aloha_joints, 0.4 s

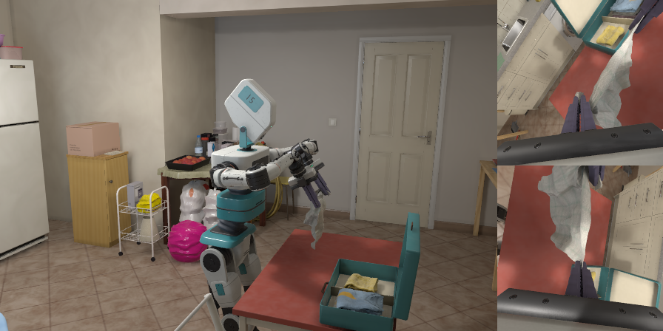R joints 101 36 -83 122 79 -82 -9, 453 -55 301, 44 22 -87, 88 7 47, 2. L joints 100 51 -82 139 68 -91 42, 440 162 305, 62 -5 -79, -56 -73 -40, 4. Torso joints 388. Base. Camera 975 -1963 895, -41 89 -21, 91 42 0
[1.751, 0.898, -1.431, 2.422, 1.194, -1.585, 0.737, 0.03, 1.768, 0.632, -1.450, 2.136, 1.380, -1.431, -0.163, 0.01, 0.388, 0.000, 0.000, 0.000]

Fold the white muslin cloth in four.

[1.761, 0.941, -1.430, 2.394, 1.274, -1.545, 0.394, 0.00, 1.767, 0.641, -1.455, 2.142, 1.378, -1.443, -0.166, 0.00, 0.388, 0.000, 0.000, 0.000]
